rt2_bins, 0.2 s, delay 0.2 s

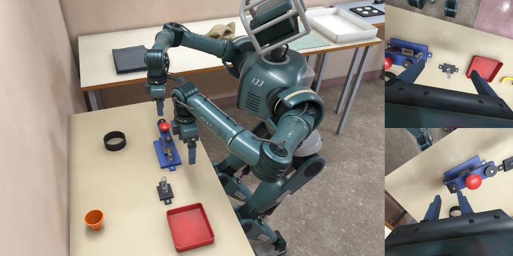R 452 -48 972, -1 -1 -100, 25 97 -2, 39. L 418 190 972, 0 0 -100, 0 100 0, 110. Base. Camera 613 945 1691, -21 -74 -63, -96 28 -1

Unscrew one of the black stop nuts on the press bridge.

0 128 130 128 128 128 128 165 128 136 128 128 128 128 0 128 128 128
